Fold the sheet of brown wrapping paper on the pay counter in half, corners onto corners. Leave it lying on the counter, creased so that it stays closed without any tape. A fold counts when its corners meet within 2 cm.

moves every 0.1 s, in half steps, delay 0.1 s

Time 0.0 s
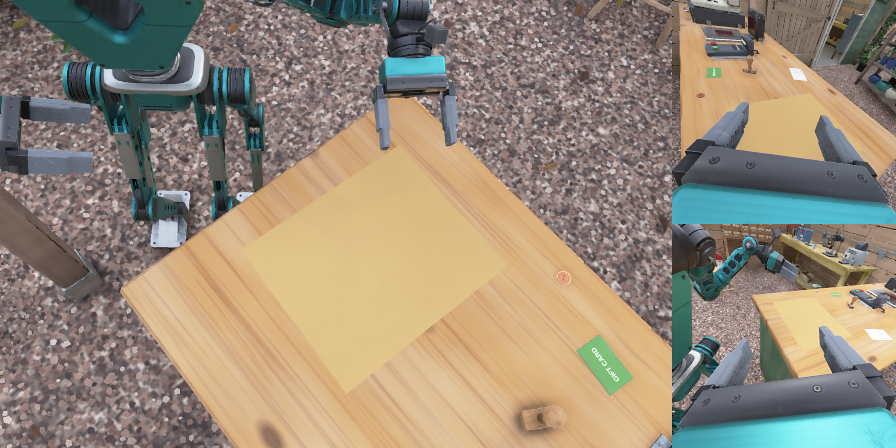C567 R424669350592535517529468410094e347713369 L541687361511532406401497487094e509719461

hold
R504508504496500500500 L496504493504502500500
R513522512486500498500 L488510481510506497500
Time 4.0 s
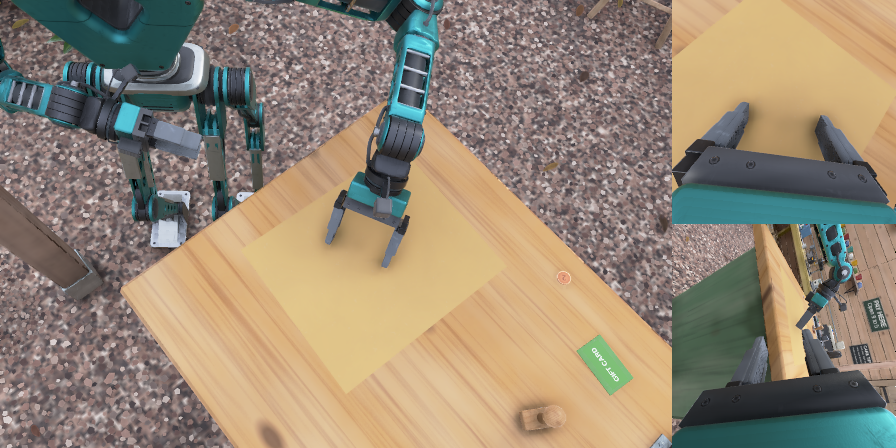C567 R451717374595524482520405477049e342735419 L520728332479580443407500536094e543691435

L476512492502474499500
L470512490500468500500
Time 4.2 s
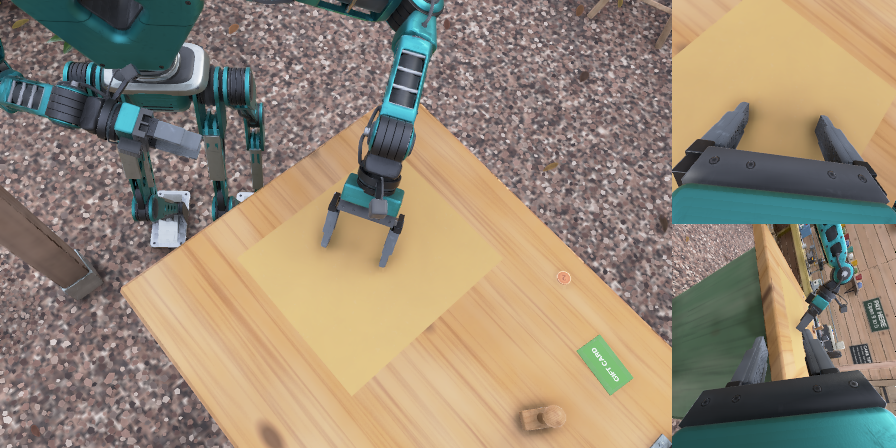C567 R451717374595524482520405477049e342735419 L518728331484580442404500527094e543692434

L468512489500464500500
L468512489500464500500
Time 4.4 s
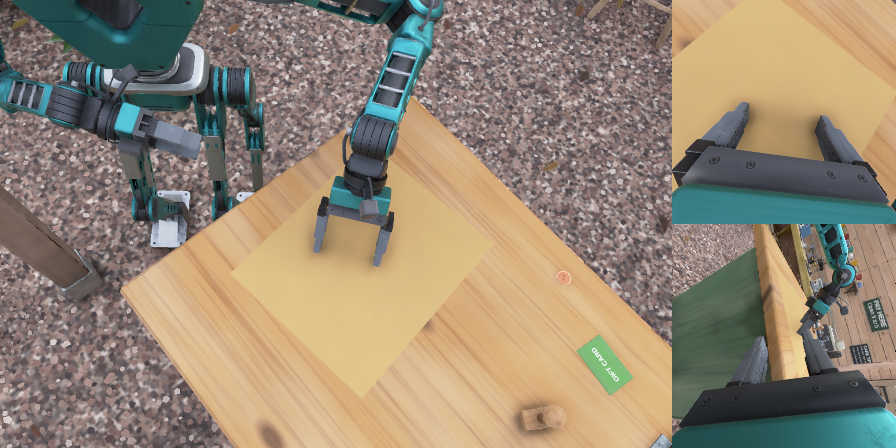C567 R451717374595524482520405477049e342735419 L514728330492579440401500514094e543693432

L469512491502464499500
L470512490503464501500
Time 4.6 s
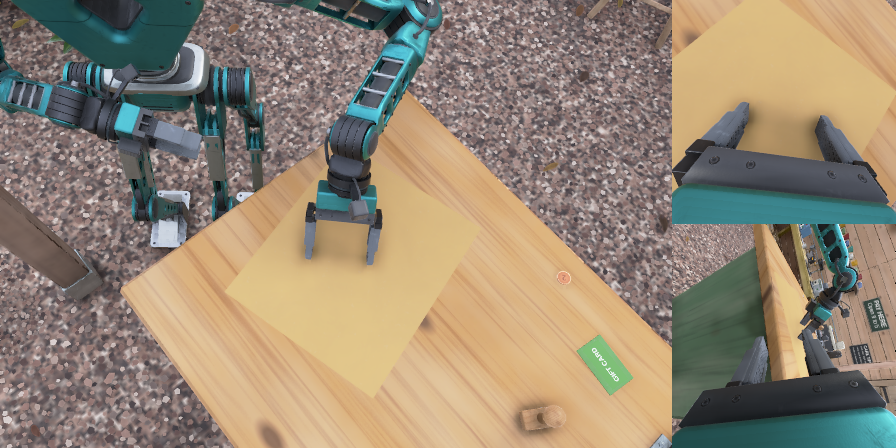C567 R451717374595524482520405477049e342735419 L511728329500579439400500501094e542695428

L472512489500464500500
L472512489500464500500
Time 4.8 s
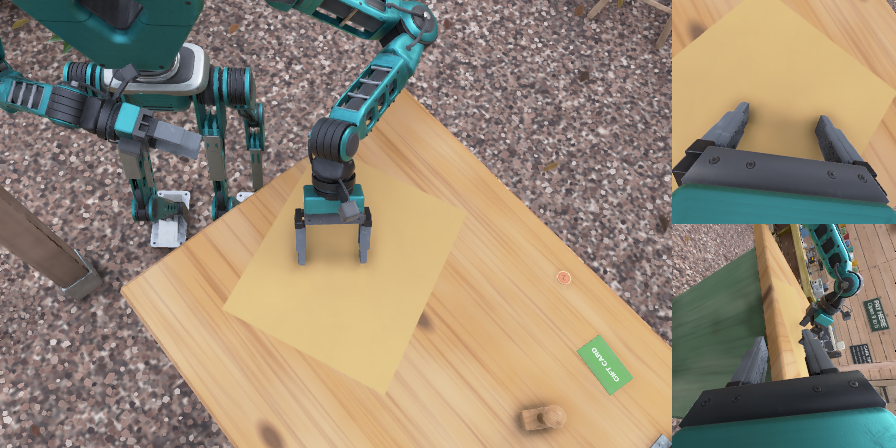C567 R451717374595524482520405477049e342735419 L508728327508579439401500487094e540700424

L472512489503464501500
L471512488503464501500
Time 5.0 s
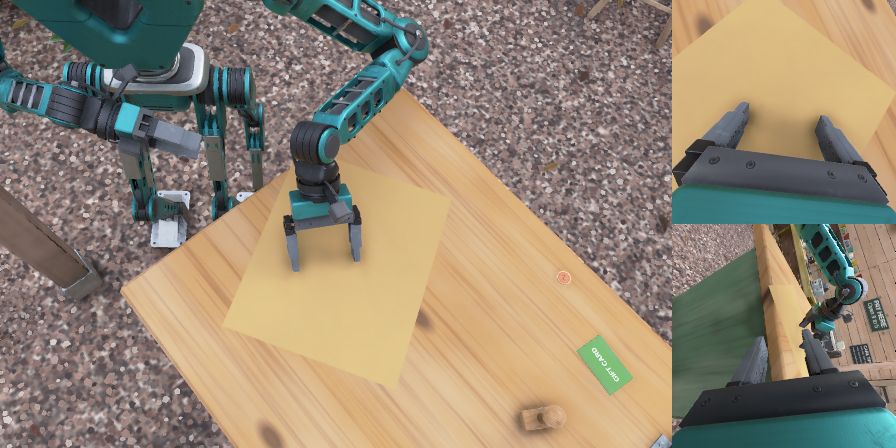C567 R451717374595524482520405477049e342735419 L506728326516579440404500474094e536705418

L472512489500464500500
L473512491500464500500e460530444
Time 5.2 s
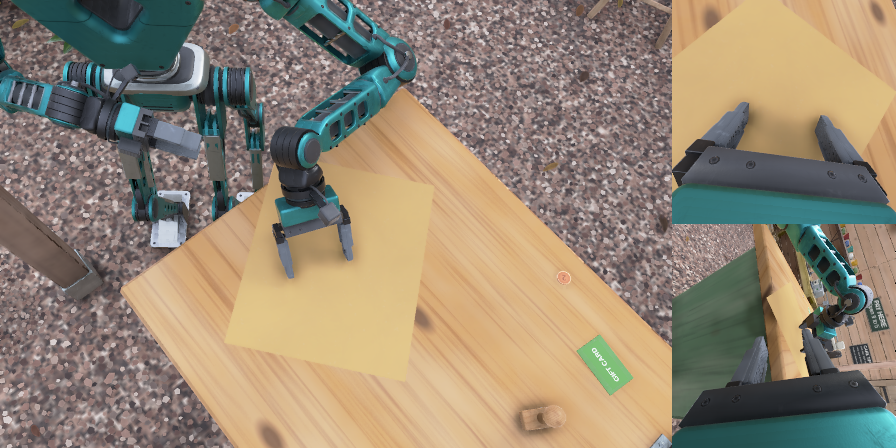C567 R451717374595524482520405477049e342735419 L503728325524578442408500461094e531710412

L473512491503464501500e469512439
L475512490503464501500e479496437
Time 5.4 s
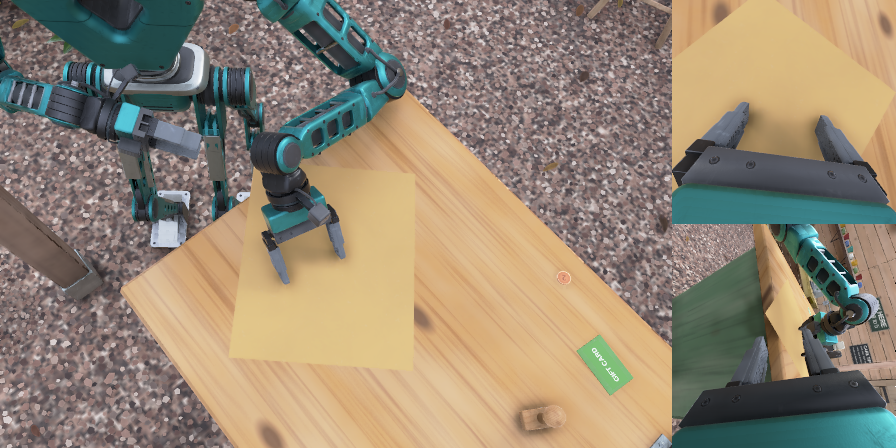C567 R451717374595524482520405477049e342735419 L500728324532578446414500449094e528711406

L475512490503464501500e487484435
L478512491501466502500e485482438
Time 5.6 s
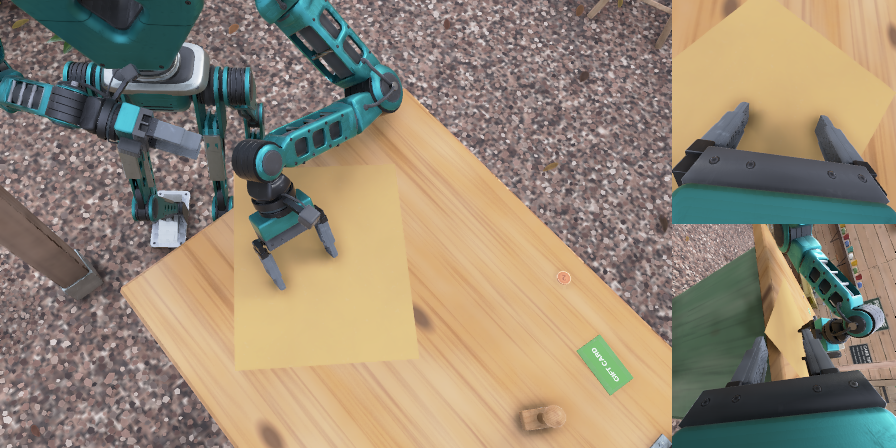C567 R451717374595524482520405477049e342735419 L498728323539578451422500438094e526710398

L479512493501466502500e477486442
L477512494503464501500e475484441
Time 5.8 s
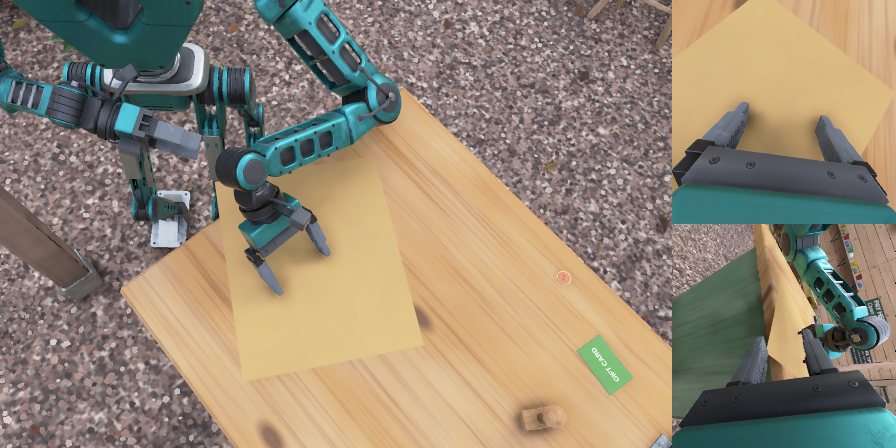C567 R451717374595524482520405477049e342735419 L496728322545578456431500428094e524708392

L474512493501464502500e490452431
L476512492501466502500e504416424
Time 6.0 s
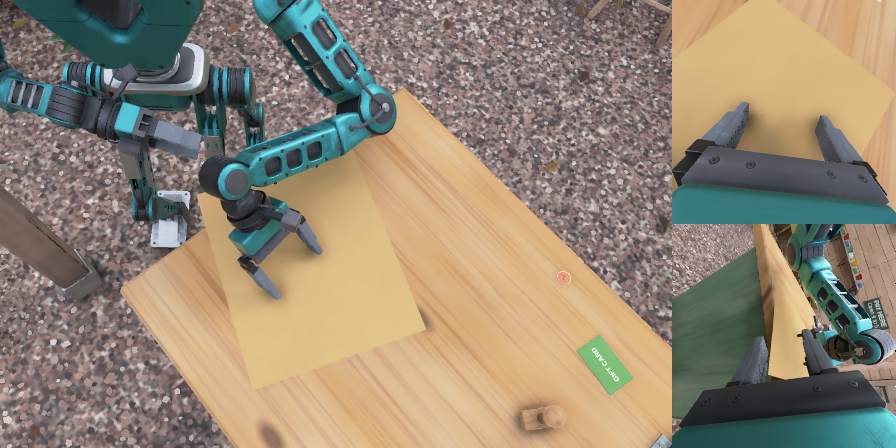C567 R451717374595524482520405477049e342735419 L493728321551577462441500419094e523703384

L484512495504464503500e502406428
L485512496502464504500e490420440
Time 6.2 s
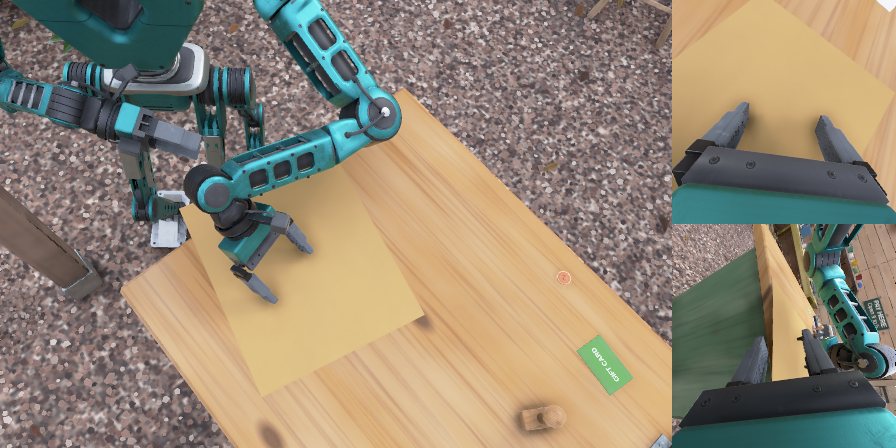C567 R451717374595524482520405477049e342735419 L491728321556577470452500412094e523692376

L487512497501470502500e485444456
L492510497501478502500e486466471
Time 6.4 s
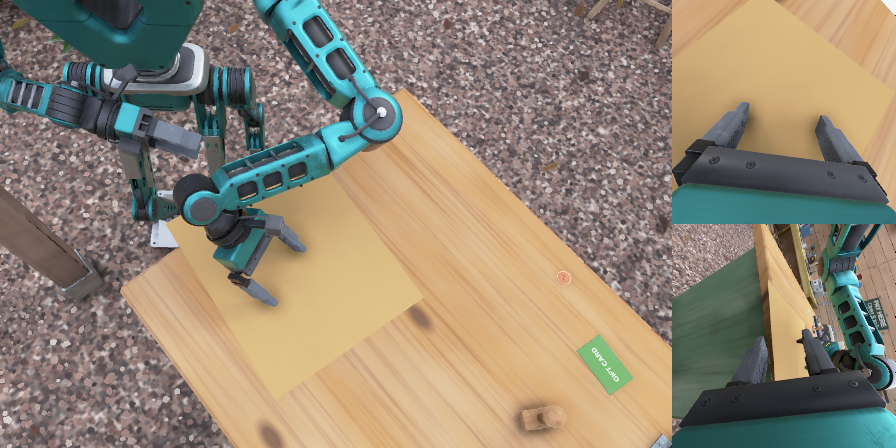C567 R451717374595524482520405477049e342735419 L490728320559577476463500407094e521686371

L496510500501488502500e490484485
hold
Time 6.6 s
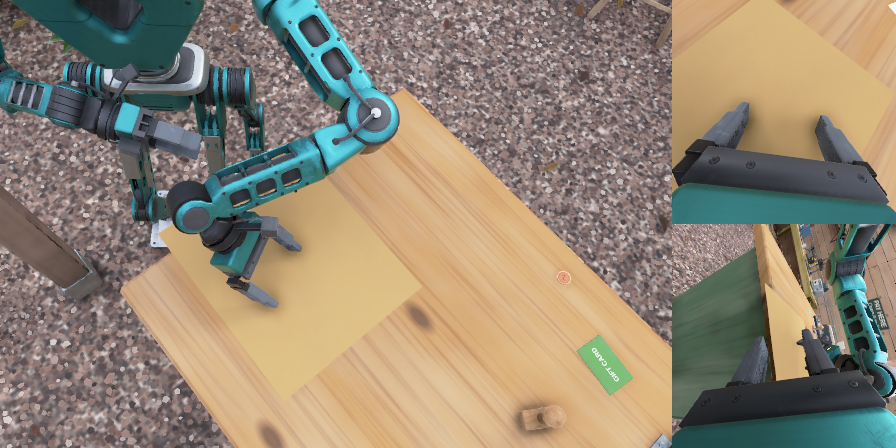C567 R451717374595524482520405477049e342735419 L489728320560577479467500406094e520683369

hold
R507514492 L498488501e505480497
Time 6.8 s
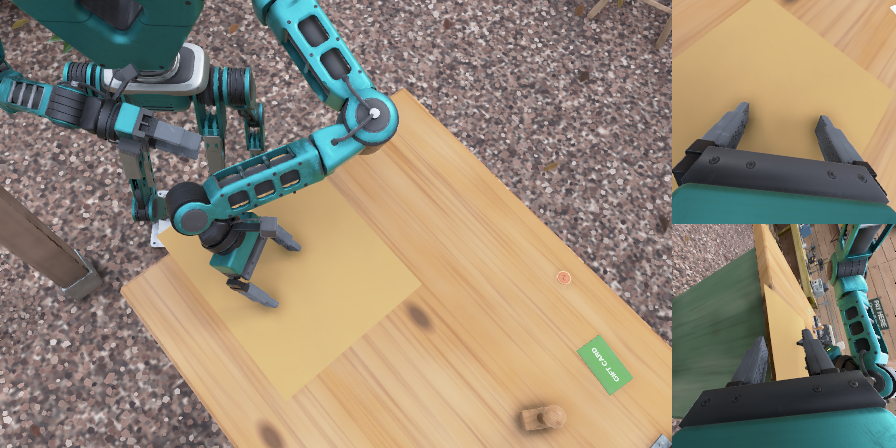C567 R451717374595524482520405477049e342735419 L489728320560577479468500405094e520683369

R517530485 L503464501501504502500e513452495
R524542477 L522440504501510502500e530428507
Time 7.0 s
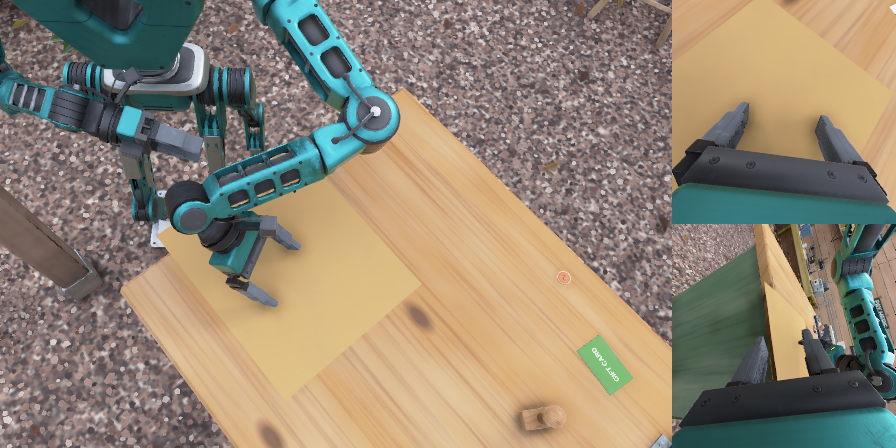C567 R452720372595524482520405477049e342735418 L490724320560577478466500406094e521678368

R530546471 L546434515500516500460e551418530
R533534468 L567446522500520500460e567426558
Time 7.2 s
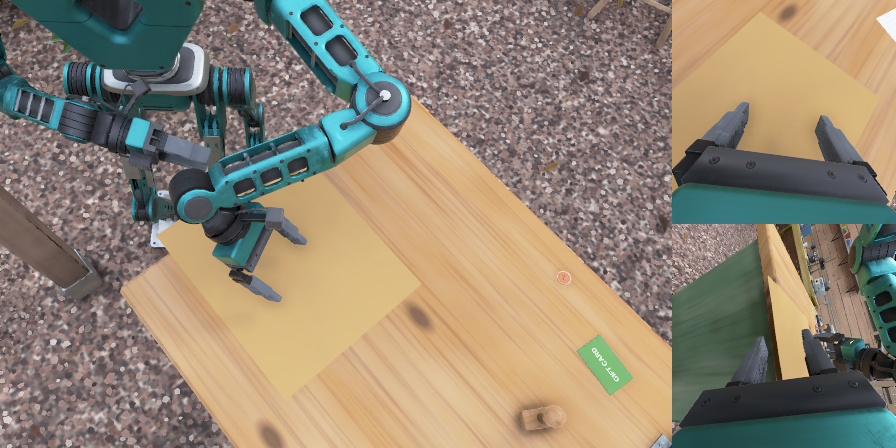C567 R456725369595524482520405477049e344735415 L494717322558577475461500408092e527669371

R532518466 L581462527500522500460e572452580
R529510468 L588476527500522500467e571474596
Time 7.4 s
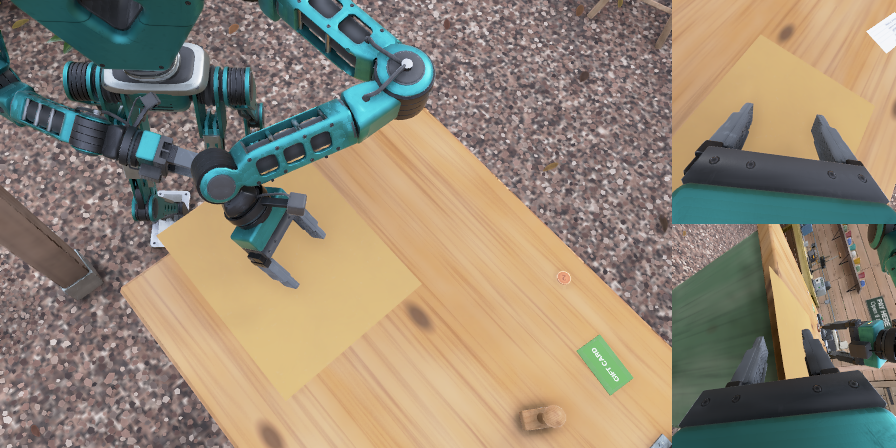C567 R459727365595524482520405477049e347735412 L503712325556577470453500412074e535663380

R527506469500502500460 L590482528500520500500
R522504473500502500460 L590484528500520500500
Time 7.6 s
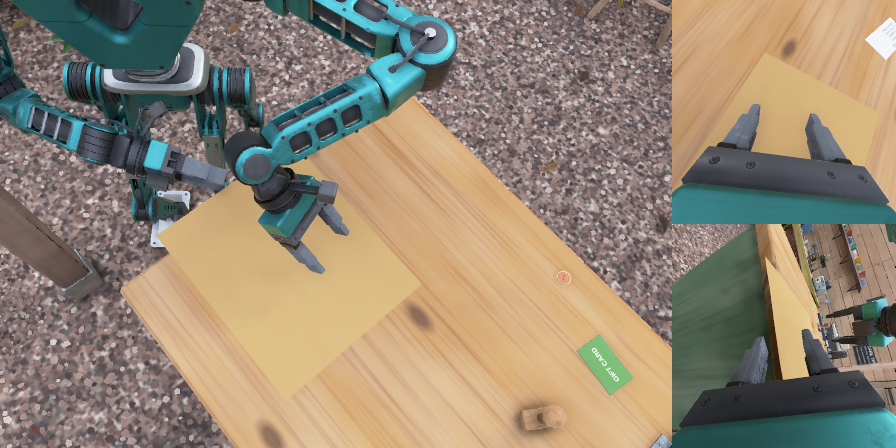C567 R462728362595524482520405476049e350736409 L513710328553577466446500416056e542662392

R514502479500500500460 L591488526500522500500
R508500489500500500460 L591490526499522498500
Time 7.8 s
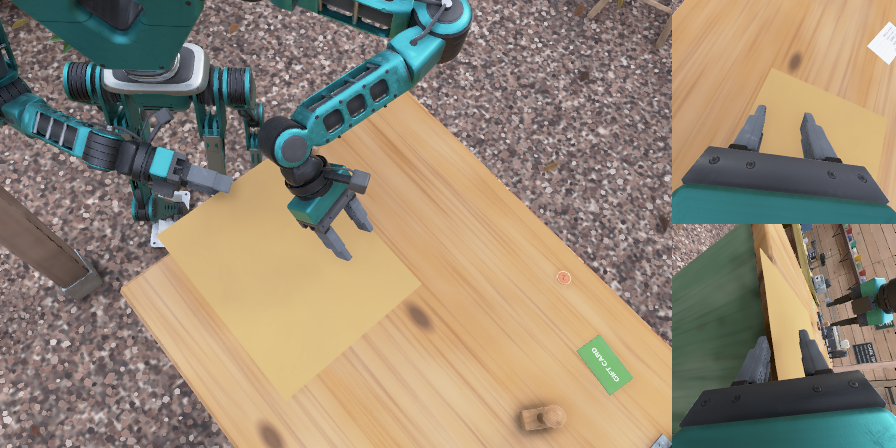C567 R464728359595524482520405476033e352735407 L523709331550578461439499421050e547662405

R503500496500500500467 L591490526499522498500
L593492525500522500500
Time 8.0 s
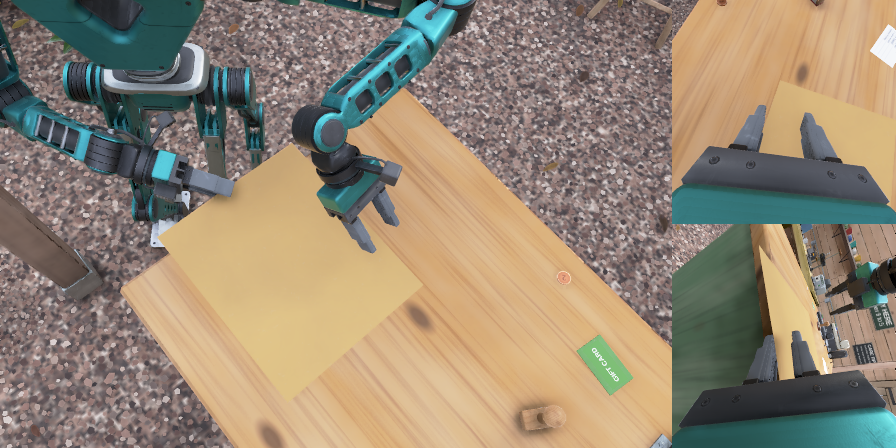C567 R465728359595524482520405476015e352735407 L533708334547577457433499426050e549662418

L595494524500520500500
L593496525499520498500
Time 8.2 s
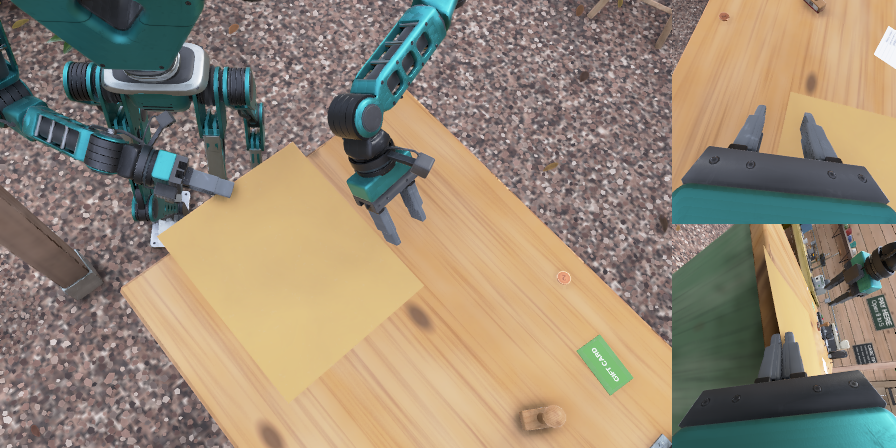C567 R465728359595524482520405476001e352735407 L544707336543577453427499432050e550662429

L590496524499520498500e490504577
L577498519499516498500e489506555
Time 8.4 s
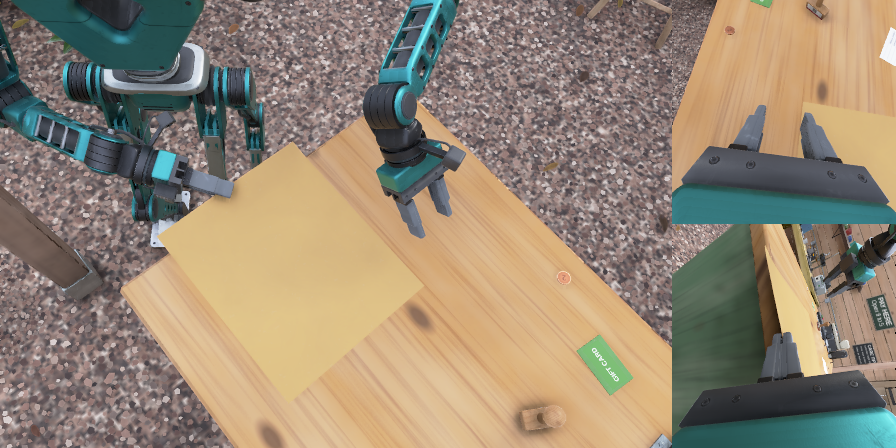C567 R464728359595524482520405476001e352736407 L554707339540577450422499437050e549662438

L555500512500512500500e491506536
L528500506
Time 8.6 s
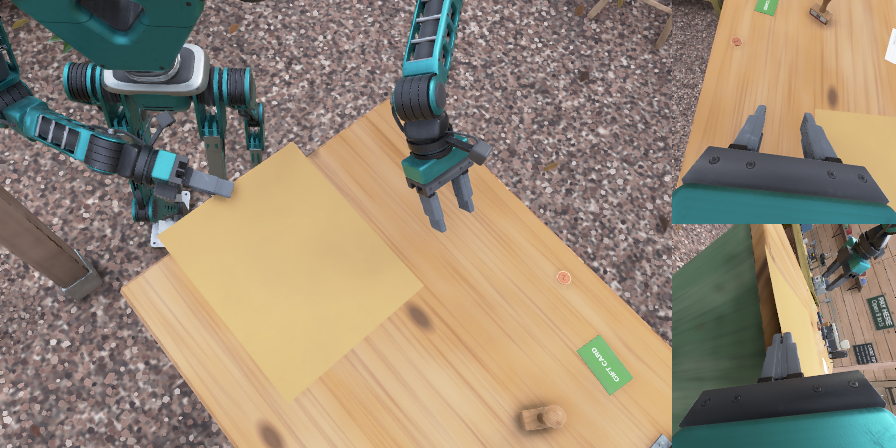C567 R465728359595524482519405476001e352736407 L561707341537577448419499441050e548663442

L508500503
hold
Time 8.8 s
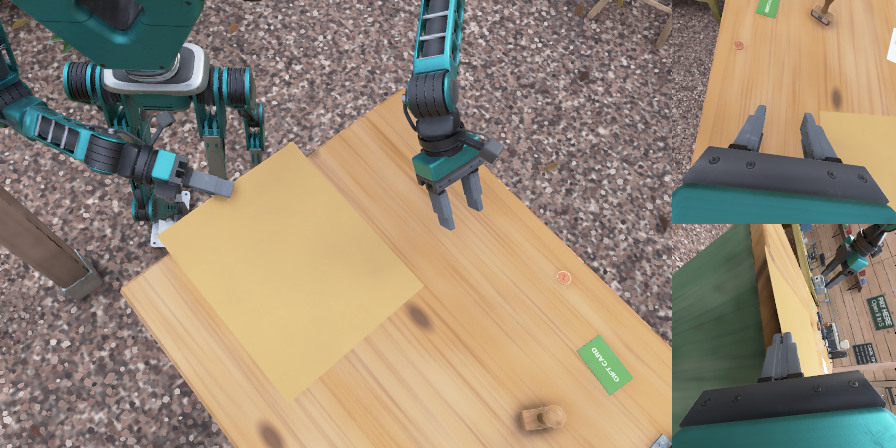C567 R465728359595524482520405476001e352735407 L562707341537577448419499442050e548663443

hold
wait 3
L499500498
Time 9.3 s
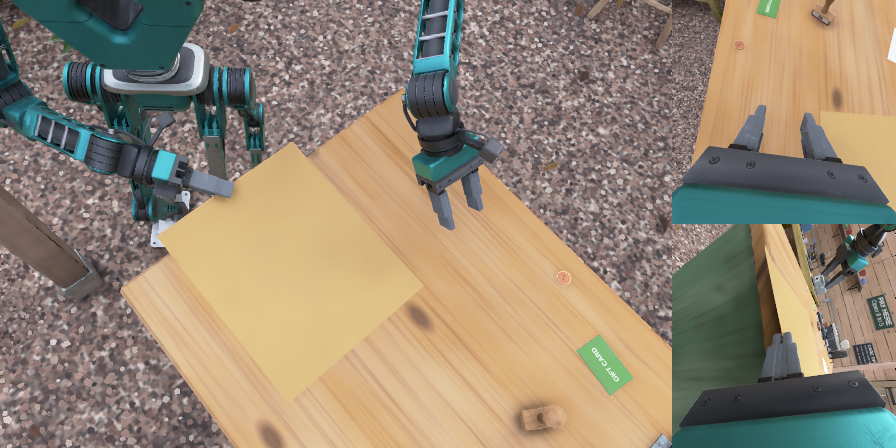C567 R465728359595524482520405476001e352735407 L562707341537577448419499442050e548663443

hold
hold
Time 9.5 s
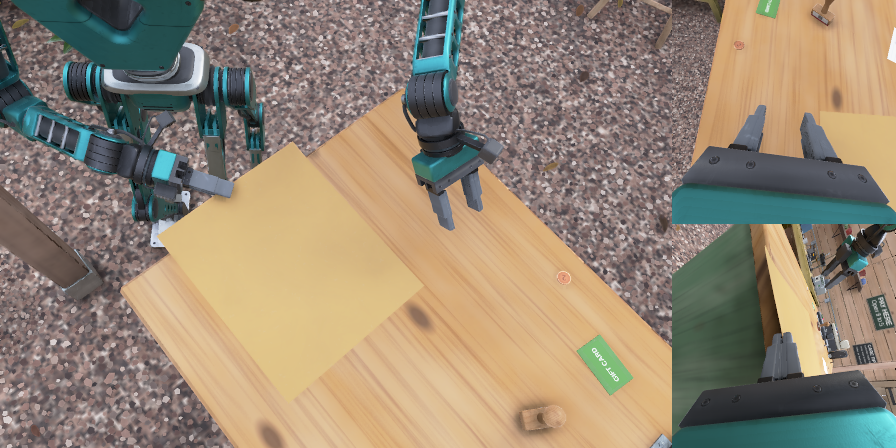C567 R465728359595524482520405476001e352735407 L561707341537577448419500442050e548663443

hold
R508480489504500503500
R518456478508500507500
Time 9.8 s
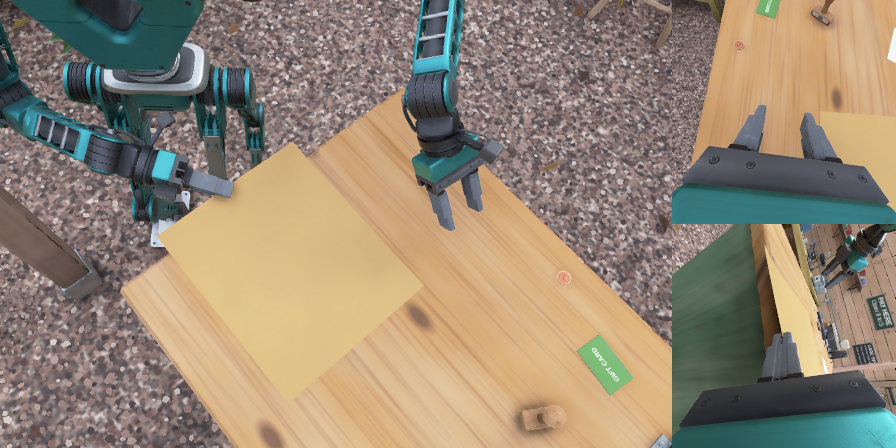C567 R465728359595525482520405476001e354735406 L561707341537577448419500442050e548663443

R525432470510500511500
R527416469513500512500
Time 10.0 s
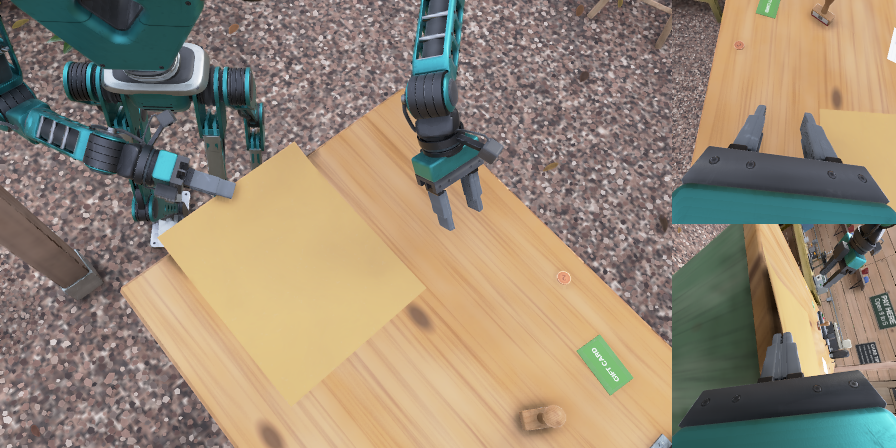C567 R467722356594528483523407473001e360734400 L561707341537577448419500442050e548663443

R527406469515500512500e572466426
R524402472513500513500e572456426
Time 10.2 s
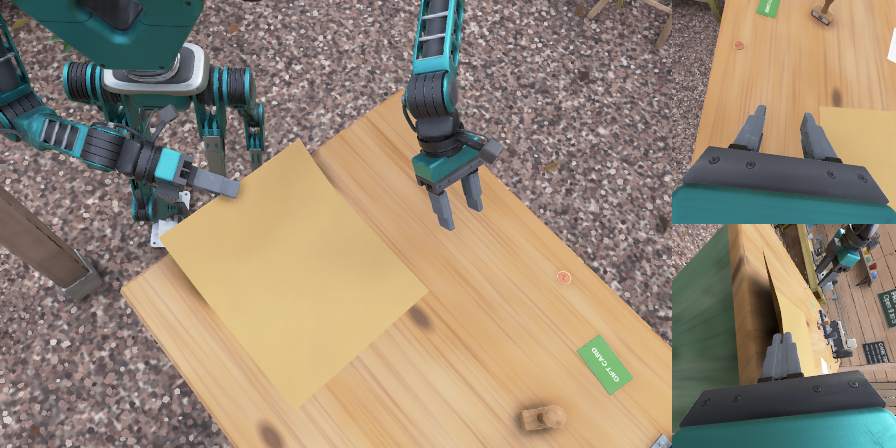C567 R470712352593533485527409468001e368730392 L561707341537577448419500442050e548663443

R517400480513500513500e566448426 L500502500
R508398489515500512500e547436416
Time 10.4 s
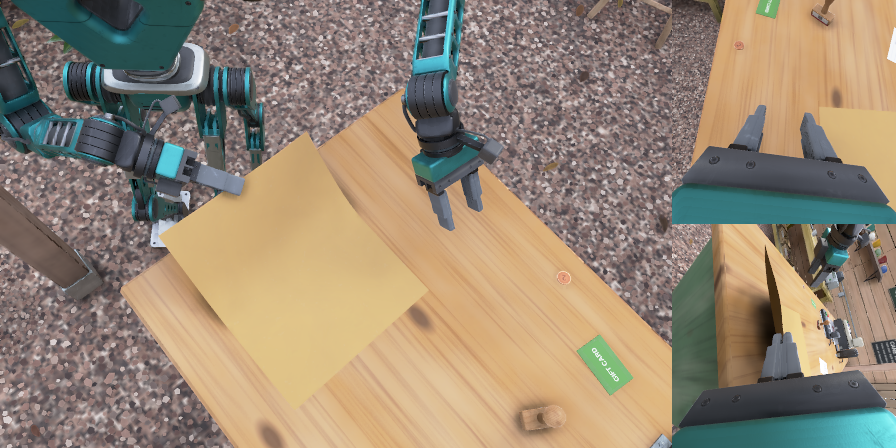C567 R472701349591539486532412463001e375725384 L561707341537577448419500442050e548663443

R499398503515500512500e527424410
R490398512513500512500e511412411
